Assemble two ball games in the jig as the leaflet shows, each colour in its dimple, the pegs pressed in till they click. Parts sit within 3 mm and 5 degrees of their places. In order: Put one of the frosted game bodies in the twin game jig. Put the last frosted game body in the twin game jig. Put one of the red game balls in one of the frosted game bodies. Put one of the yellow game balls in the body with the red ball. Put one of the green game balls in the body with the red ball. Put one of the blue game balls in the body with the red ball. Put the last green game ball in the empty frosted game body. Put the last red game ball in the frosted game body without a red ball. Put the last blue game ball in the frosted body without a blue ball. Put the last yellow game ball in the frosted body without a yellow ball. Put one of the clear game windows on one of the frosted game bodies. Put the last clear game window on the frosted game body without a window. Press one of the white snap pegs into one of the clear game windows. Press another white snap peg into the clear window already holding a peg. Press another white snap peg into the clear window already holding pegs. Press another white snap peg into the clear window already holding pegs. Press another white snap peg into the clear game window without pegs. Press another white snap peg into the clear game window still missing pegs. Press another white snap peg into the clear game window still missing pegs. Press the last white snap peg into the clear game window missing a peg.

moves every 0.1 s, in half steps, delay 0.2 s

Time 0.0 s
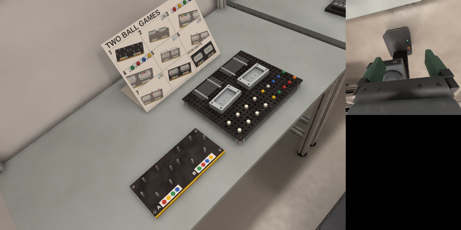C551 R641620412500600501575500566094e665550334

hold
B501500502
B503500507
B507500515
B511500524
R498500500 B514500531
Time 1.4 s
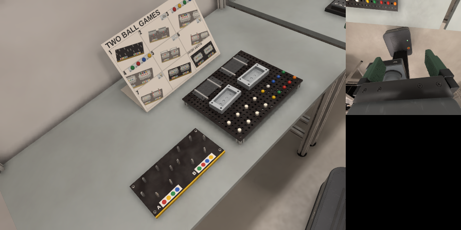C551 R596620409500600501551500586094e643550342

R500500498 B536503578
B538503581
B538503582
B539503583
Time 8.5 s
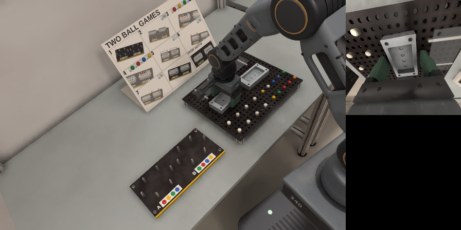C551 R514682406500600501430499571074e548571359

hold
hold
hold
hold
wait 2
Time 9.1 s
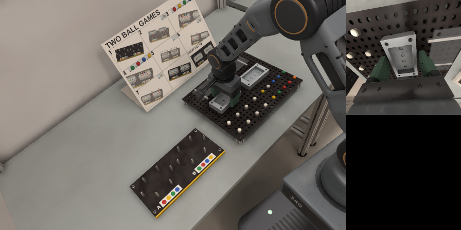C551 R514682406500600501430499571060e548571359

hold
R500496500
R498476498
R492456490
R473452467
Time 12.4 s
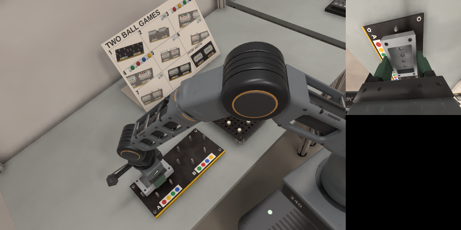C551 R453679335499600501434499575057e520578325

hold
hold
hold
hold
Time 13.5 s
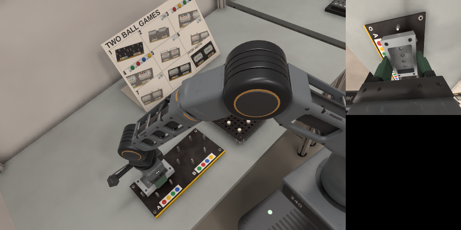C551 R453680335499600501433499574057e520579325

R500532500
R500524500
R502512500
R500504500
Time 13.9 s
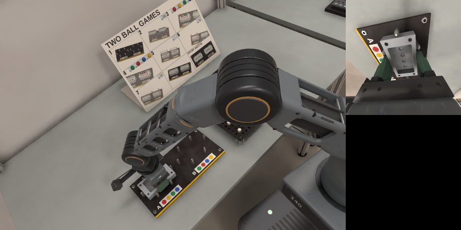C551 R453687335499600501433499574057e517582325

hold
hold
R500500500500500500517
hold
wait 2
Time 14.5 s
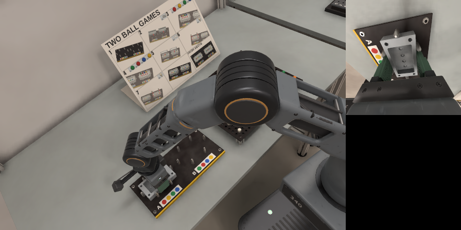C551 R453687335499600501433499574059e517583325

hold
hold
R500496500
R502476500
R504452504
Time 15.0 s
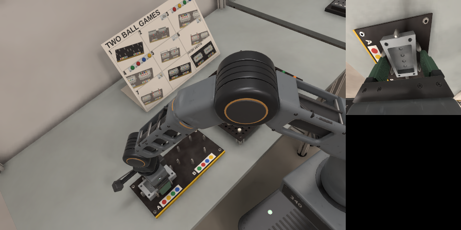C551 R453687335499600501433499574074e517583325

R521438523
R540438545
R560458564500502498500
R571480575
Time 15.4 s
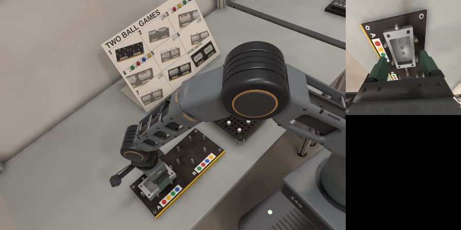C551 R456677338499600501433499574074e524574327

R573494579
R575498579
R575500581500502500500
R575500581
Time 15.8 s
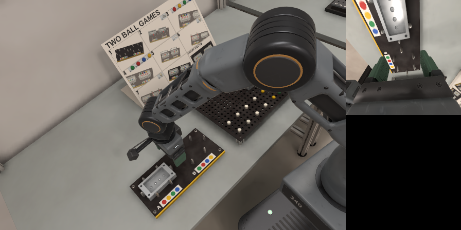C551 R471673354500600501434499575074e533568334

R575500581
R575500579
R575500579
R575500579
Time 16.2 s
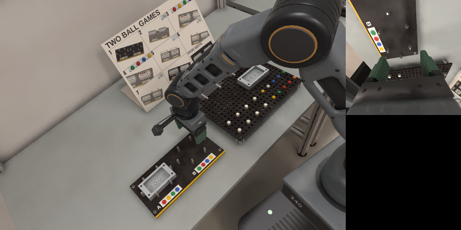C551 R488673371499600501434499575074e541564341

R575500581500502498500
R573500581
R573500581502502500500
R575500579
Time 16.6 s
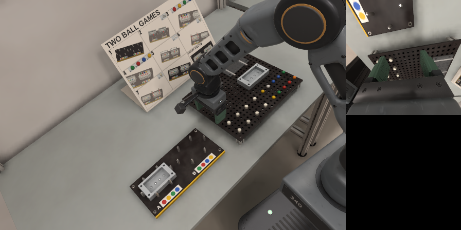C551 R504673389500600500435500576074e548564348

R575500581
R573500581
R573500581500502498500
R575502581
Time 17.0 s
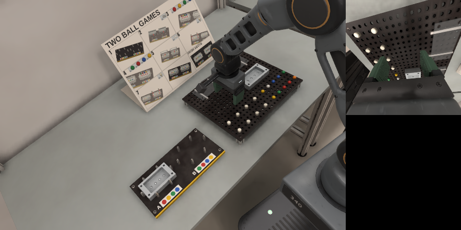C551 R520673406500600501435499576074e555565356

R573504579
R567506572
R548514552
R529522533
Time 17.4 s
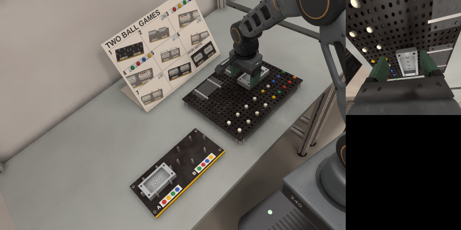C551 R536673423500600501436500577074e561569365

R513516516
hold
hold
hold
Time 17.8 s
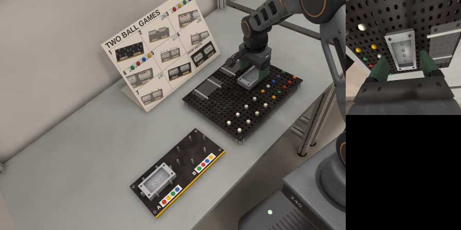C551 R542676429500600501436500577074e563572368

hold
R500500500
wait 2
R500508500
R500516502
R498524502
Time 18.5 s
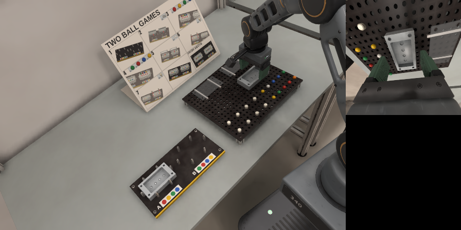C551 R542677429501600501436500577074e562572368

R500526500
R500524500
R500518500
R500510500
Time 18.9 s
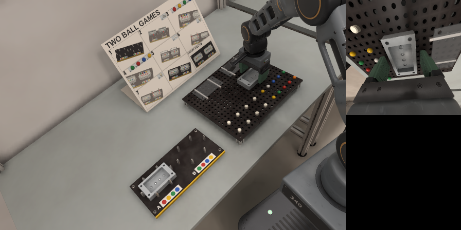C551 R542682429501600501436500577074e562575371

R500502500502500502500
hold
R500500500500500500500
R500500500500500500472
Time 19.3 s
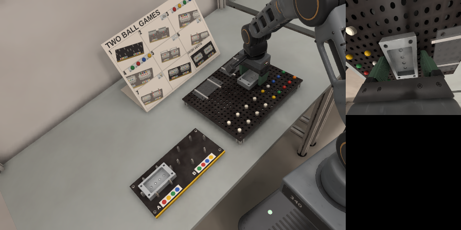C551 R542683429500600502436499577074e562575371

hold
hold
hold
hold
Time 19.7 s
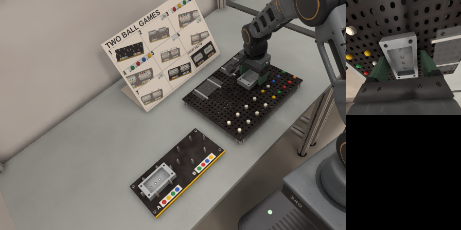C551 R542683429500600502436499577063e562575371

hold
R498496498
R496478496
R492460490
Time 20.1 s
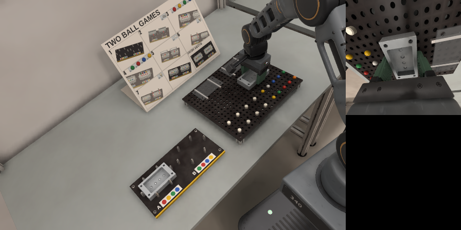C551 R542683429500600502436499577057e562575371

R473458467
R450466444
R435478426
R433490422498498500500
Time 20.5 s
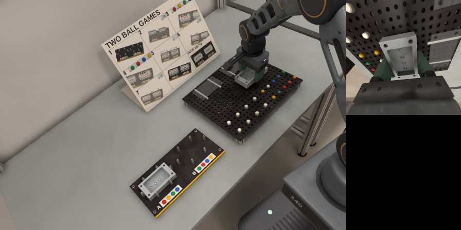C551 R536675422500600502436498577057e560569364

R431498420
R429500421
R431500420500498500500
R431498420
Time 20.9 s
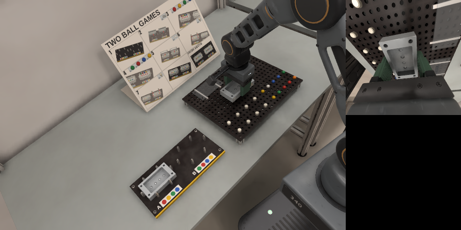C551 R521674405500600501435499576057e554565355

R431500420
R429500421
R429500421498498500500
R429498419
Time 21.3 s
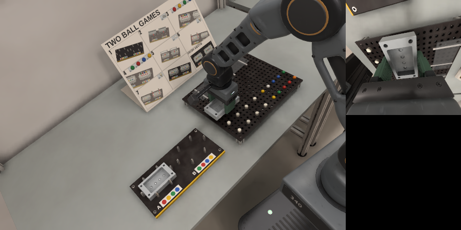C551 R506674388500600502435499576057e548564347

R429500421
R431502420
R433508424500498500500
R439514430
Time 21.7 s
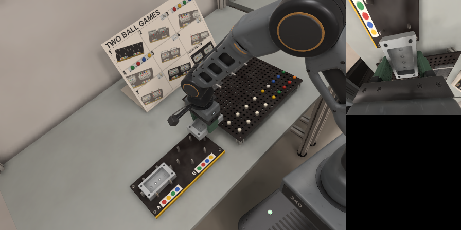C551 R491674371500600501434499575057e541564340

R456524452
R475530473
R490522490
R498508498
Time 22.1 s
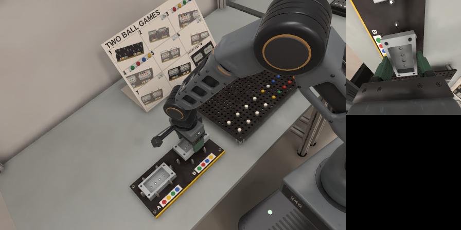C551 R481679360501600501433499575057e534568337

R500500500
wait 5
R500492500
R500484500
hold
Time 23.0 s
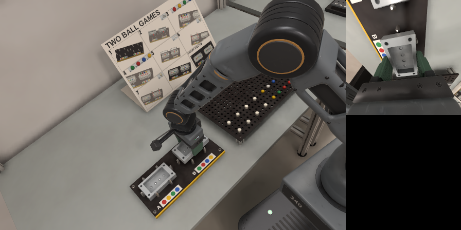C551 R481680360500600501433499575057e533568337

hold
R500500500
hold
hold
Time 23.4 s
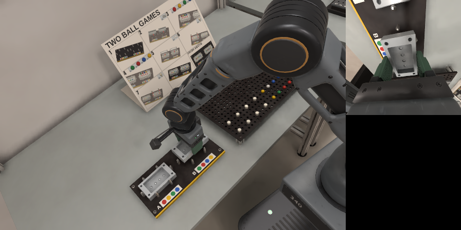C551 R481678360500600501433499575057e534568336

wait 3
R500508500
R500520500
R500530500
R500532500
R500530500
R500524500
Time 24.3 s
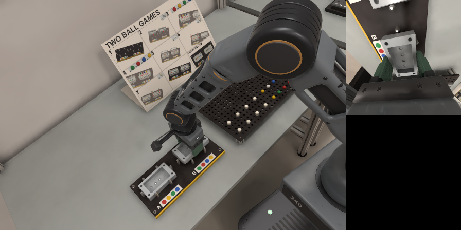C551 R481683360500600501433499575057e531570338

hold
R500502500
hold
hold
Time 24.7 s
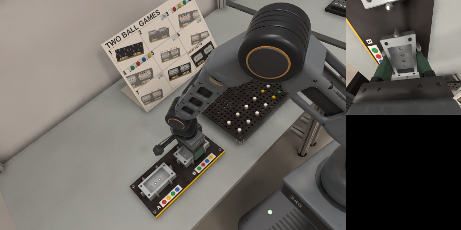C551 R481687360500600501433499575057e530572338

R500500500500500500517
hold
hold
hold
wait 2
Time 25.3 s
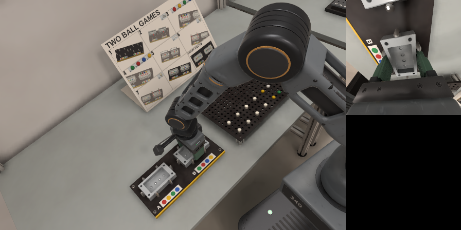C551 R481687360500600501433499575069e530572338

R500498500
R500488500
R500476500
R500466500
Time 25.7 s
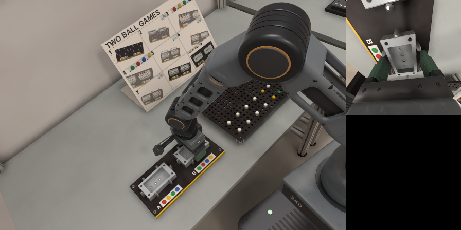C551 R481686360500600501433499575074e530572338

R500464500
R500476500
hold
hold
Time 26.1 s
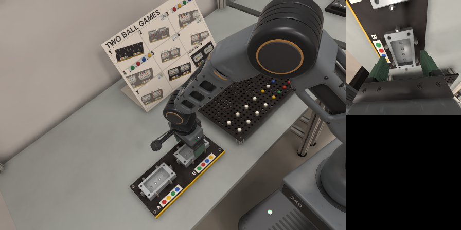C551 R481680360500600501433499575074e533568337

hold
R514490509500500500460
R531480521502500498460
R553480534504500496460
R568488544504500496500
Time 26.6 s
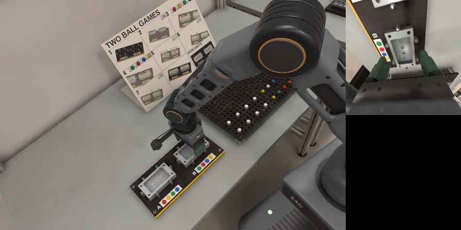C551 R483678361500600501433499575074e536566337

R580494551506500494460
R586496553508500492460
R586498553508500490464
R584498553508500490500
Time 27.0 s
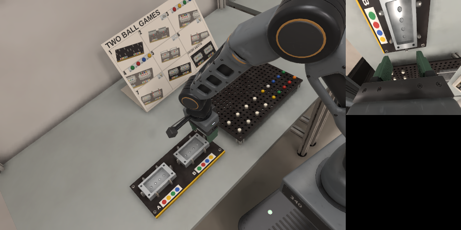C551 R498676371504600505433499574049e544562340

R584498555510500492500
R586498555510500492500
R586498553510500490500
R584498553510500488500
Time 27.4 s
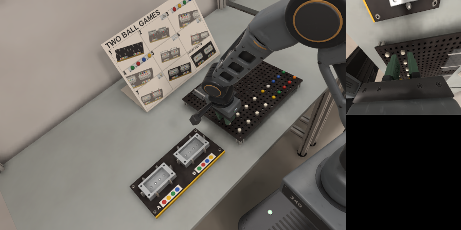C551 R517676383510599511433499574017e551560343

R586498555510500490500
R586498555510500490500
R586498555510500490500
R584500553508500490500
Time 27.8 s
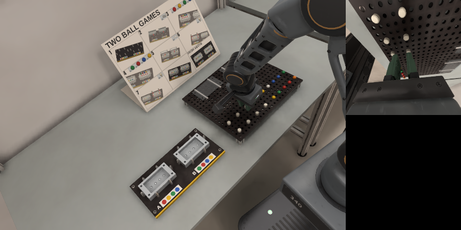C551 R535675394517597517433499574017e558559347

R586500555508500492500
R584500555508500492500
R580500551508500492500
R574504547506500494500
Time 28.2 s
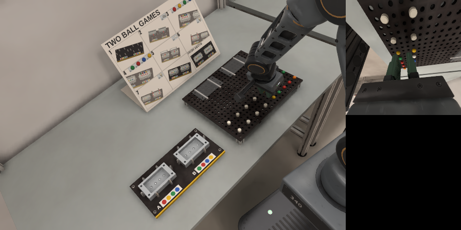C551 R554675406523595523433499574017e564559351

R555514536504500496500
R533520523504500496500
R512514510
hold
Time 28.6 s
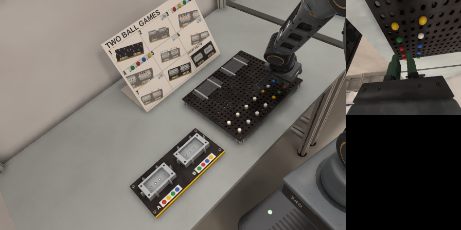C551 R568677414527593525433499574017e568562357

hold
R500500500
hold
hold
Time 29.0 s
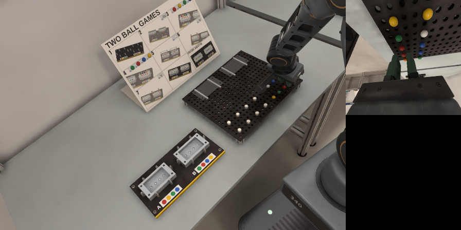C551 R568678415528592526433499574017e568562357

R500510502
R500520502
R500524502
R500520500
R498512500
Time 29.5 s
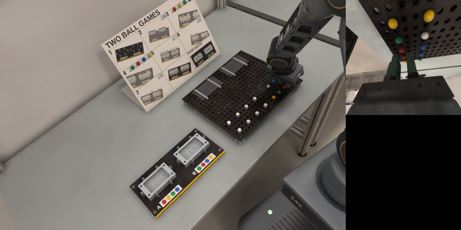C551 R569681415528592526433499574017e567564360

hold
hold
hold
R500500500500500500491
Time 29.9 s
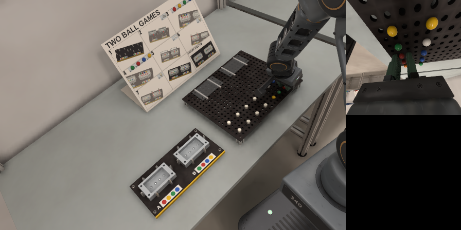C551 R568683415528592526433499574017e567565361

hold
hold
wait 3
R498488498500500500497
R494466496
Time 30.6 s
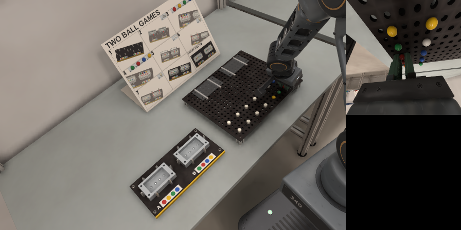C551 R568683415528592526433499574010e567565361

R475456483
R449462462
R426476447
R416488441
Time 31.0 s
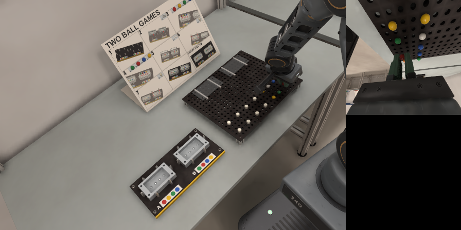C551 R565677413528592527433499574010e566560354

R412496437
R412500437
R412502437
R412502437
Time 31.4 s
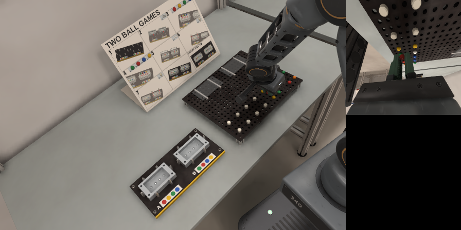C551 R546674400528592527433499574010e558559346

R412502437
R412502437
R412502437
R410502437
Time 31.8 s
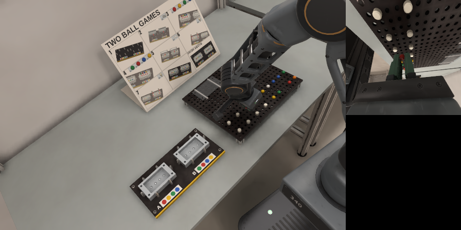C551 R527674386528592527433499574010e550560341

R412502437
R412502439
R410502439
R410502437
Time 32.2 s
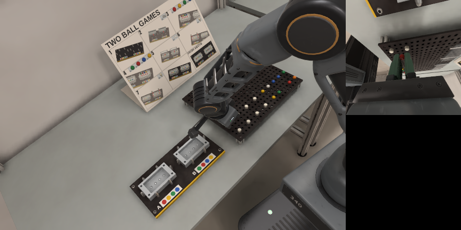C551 R508674373528592527433499574010e540563335

R410502437
R412502437
R412502437
R410502437
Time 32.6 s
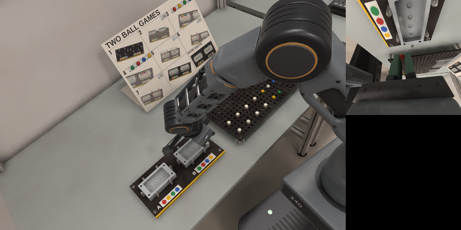C551 R489674360527592526433499574010e531569329

R410502439
R412502439
R414506439
R414512439
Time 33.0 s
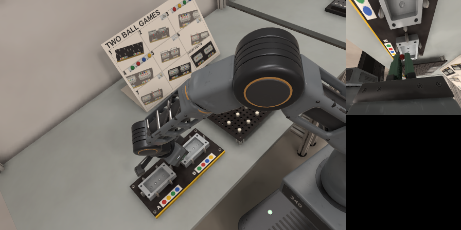C551 R470674346527593526433499574010e520577323

R426528449
R449550464
R473556481
R490546494
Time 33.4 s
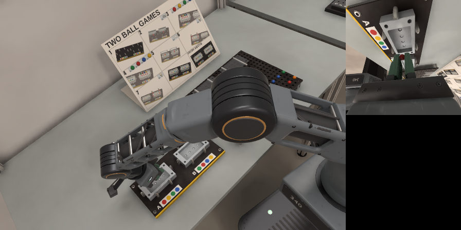C551 R453678334528593526433499574010e511591318

R498528500
hold
R500502500
hold
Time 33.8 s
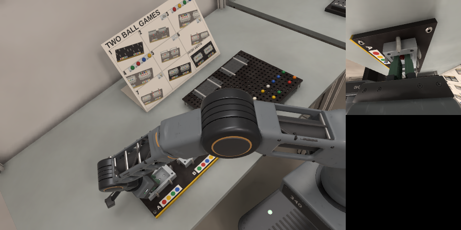C551 R451687333527593526433499574010e509596318

hold
hold
hold
hold
R500500500500500500507
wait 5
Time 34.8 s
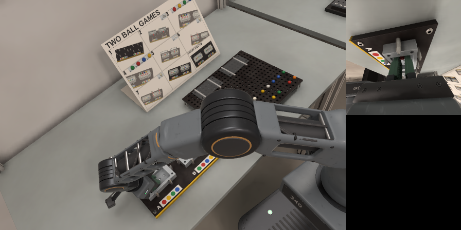C551 R451687333527593526433499574013e509596318

R500488500
R500466500
R514450511
R539448533
